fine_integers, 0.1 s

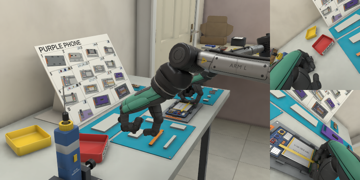R 531 -70 863, -1 -2 -100, 100 -8 0, 0, tips 17 34 107, 19 54 108, 7 43 69, -10 41 61, -21 40 55. L 484 441 961, 0 0 -100, -99 -15 0, 6, tips 18 -32 106, 18 -62 108, 7 -44 74, -10 -40 66, -21 -39 60. Base. Camera 216 945 1263, 46 -83 -31, -87 -49 1
53066,-6984,86283,22991,21268,-256,0,1721,3435,10658,1895,5414,10827,661,4335,6872,-978,4090,6115,-2141,4046,5535,48428,44149,96082,23790,-20467,36,595,1765,-3203,10649,1795,-6223,10785,663,-4374,7391,-977,-3985,6610,-2147,-3874,5961,0,0,0

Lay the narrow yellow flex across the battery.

53092,-6968,86253,22992,21272,-263,844,1721,2922,10674,1695,6314,10827,661,4335,7072,-978,4090,6315,-2141,4046,5735,48446,44155,96072,23790,-20466,33,618,1778,-3205,10664,1793,-6229,10780,658,-4301,7355,-981,-3977,6603,-2124,-3871,5965,-5,1,5
